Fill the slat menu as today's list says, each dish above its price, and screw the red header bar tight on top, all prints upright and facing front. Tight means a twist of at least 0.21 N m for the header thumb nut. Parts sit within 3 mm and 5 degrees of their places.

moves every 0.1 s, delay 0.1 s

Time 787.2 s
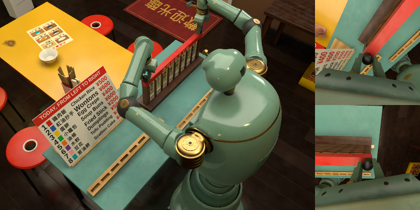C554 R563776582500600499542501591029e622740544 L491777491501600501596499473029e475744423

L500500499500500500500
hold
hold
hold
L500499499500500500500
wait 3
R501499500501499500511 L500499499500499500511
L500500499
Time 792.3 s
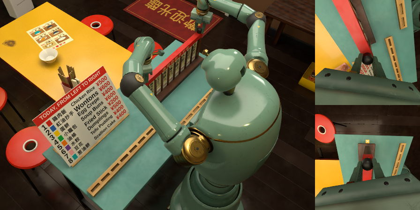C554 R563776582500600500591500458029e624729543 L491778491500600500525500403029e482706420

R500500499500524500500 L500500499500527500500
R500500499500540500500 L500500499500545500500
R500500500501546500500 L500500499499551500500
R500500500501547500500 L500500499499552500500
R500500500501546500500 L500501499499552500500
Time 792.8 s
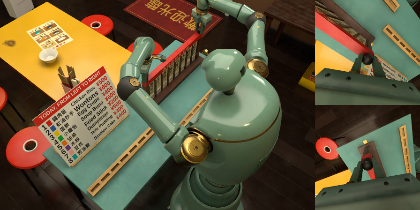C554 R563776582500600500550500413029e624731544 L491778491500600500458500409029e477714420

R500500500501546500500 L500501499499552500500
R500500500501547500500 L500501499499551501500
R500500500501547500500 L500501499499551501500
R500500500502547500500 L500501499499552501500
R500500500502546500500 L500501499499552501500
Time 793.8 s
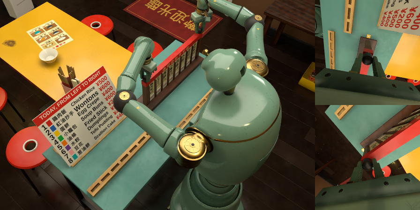C554 R563777582499600499404499472029e623735544 L491778491500600500436500577029e473733421

R500499500501547499500 L500502499500552501500
R500499500501546499500 L500502499499552500500
R500499500501547499500e499501500 L500502499499553500500
R500499500501547499500 L500502499499552500500
R500499500501546499500 L500502499499552500500
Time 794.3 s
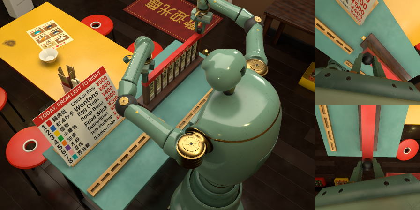C554 R563777582499600499419500558029e623737544 L491778491500600501531499595029e474742423

R500499500501547499500 L500502499499552501500e502511502
R500499500501547499500 L500502499499551501500e501504501
R500499500501546499500 L500502499499552501500e500501500
R500500500501546500500 L500502498499552501500e500499500
R500499500501547500500 L500502498499551501500e500500500
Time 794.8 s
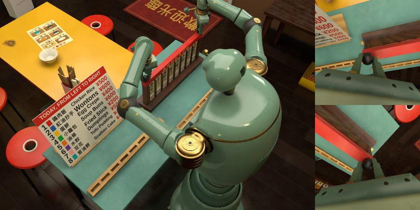C554 R563777582500600500495500600029e622739544 L491778491500600501597499525029e475745423

R500499500501541500500 L500502499499546501500e501501501
R500499500501522500500 L500502499499526501500
R500499500501507500500
hold
hold
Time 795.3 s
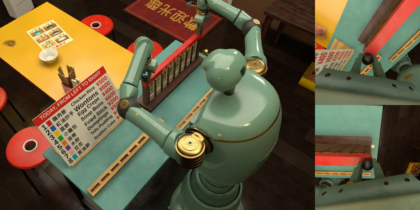C554 R563777582500600499542501591029e622740544 L491778491501600501596499472029e475745423

hold
hold
R499499499
hold
hold
L500500499500500500500
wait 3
R499499499501500500511 L500500499500500500511
hold
hold
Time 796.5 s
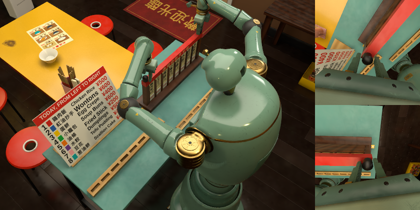C554 R563777582499600500542501591040e622740544 L491778491501600501596499472040e475745423

hold
R501500500500496500500 L501499500500496500500
R501499500500480499500 L500500500499477501500
R501499499500462499500 L500501499500457501500
R500499499500454500500 L500500499501449500500
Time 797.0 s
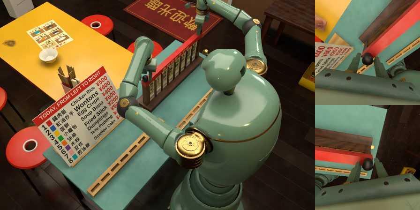C554 R563777582500600500512500599040e622739544 L491778491500600500600500507040e474741423

R500499499499454500500 L500499499501449500500
R501500500499454500500 L500499499500448500500
R501500500500454500500 L501499499500449500500
R500499499500454500500 L500499500501449500500
R500498499499453500500 L500499500501448500500
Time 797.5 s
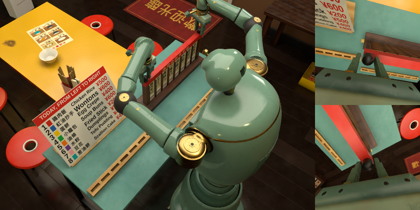C554 R563777582500600500430500571040e623737544 L491778491500600500548500588040e473731421

R500499500499453500500 L500499499501448500500
R500500500500453500500 L500499499501448500500
R501500499500453500500 L501499499501448499500
R501499499500454500500 L501499500500448499500
R500499500499453500500 L500499500500448500500
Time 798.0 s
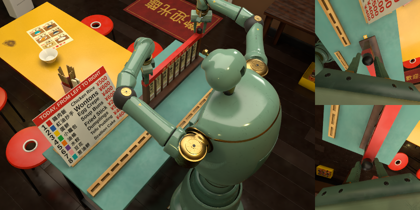C554 R563776582500600500401500488040e623735544 L491778491500600500451500587040e474722420

R500500500499453500500 L500499500500449500500
R500499499500454500500 L501499499501449500500
R501499500500454500500 L501498499501448500500
R501499500499453500500 L501498499501448500500
R500499499499453500500 L500499500500448500500
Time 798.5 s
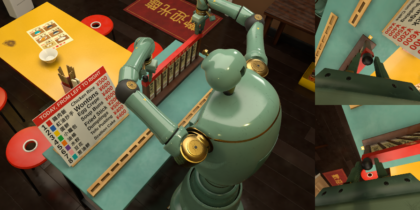C554 R563777582500600500448500415040e623733544 L491778491499600500400499506040e478713420

R500499499500453500500 L500500500500448499500
R500499500500453500500 L500499500501448499500e506489500
R501500500500453500500 L501499499501448500500e502496500
R500499499499454500500 L500499499500449500500e500501501
R500500499499453500500 L500499500501448500500e500499499
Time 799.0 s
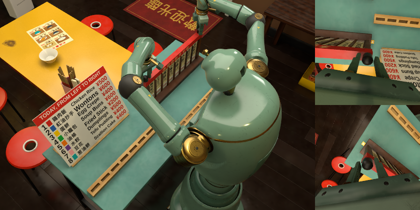C554 R563777582500600500535500406040e623731544 L491778491500600500442500419040e480709420

R500499500500453500500 L500499500501448500500e500498498
R501499499500454500500 L501500499501449500500e500499499
R501499499499457500500 L501500499500452500500
R500500500499474500500 L500499499500471499500
R500500500500491500500 L500499500501490500500
